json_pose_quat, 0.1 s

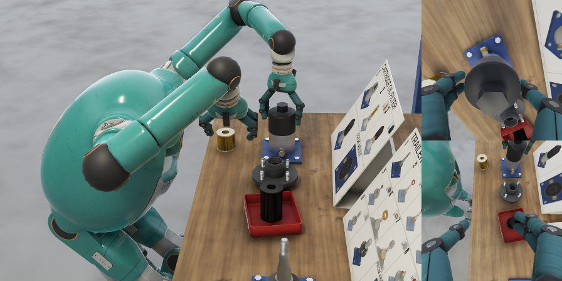R 374 -196 258, -10 54 -83, 98 18 0, 79, tips 0 -49 146, 12 47 147, -12 47 147. L 437 188 123, 0 0 -100, 94 -33 0, 90, tips 0 54 146, 12 -54 147, -12 -53 147. Base. Camera 684 -1380 870, -26 85 -46, 96 27 -5
{"right": {"position": [0.374, -0.196, 0.258], "rotation": [0.221, -0.615, -0.734, -0.184], "gripper": 0.079, "thumb": [0.000, -0.049, 0.146], "index": [0.012, 0.047, 0.147], "middle": [-0.012, 0.047, 0.147]}, "left": {"position": [0.437, 0.188, 0.123], "rotation": [0.002, 0.816, 0.578, -0.001], "gripper": 0.090, "thumb": [0.000, 0.054, 0.146], "index": [0.012, -0.054, 0.147], "middle": [-0.012, -0.053, 0.147]}, "base": [0.000, 0.000, 0.000]}

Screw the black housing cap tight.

{"right": {"thumb": [0.000, -0.049, 0.145]}, "left": {"position": [0.437, 0.189, 0.123], "rotation": [0.002, 0.648, 0.761, 0.000], "gripper": 0.091, "thumb": [0.000, 0.055, 0.145], "index": [0.012, -0.053, 0.147], "middle": [-0.012, -0.054, 0.146]}}
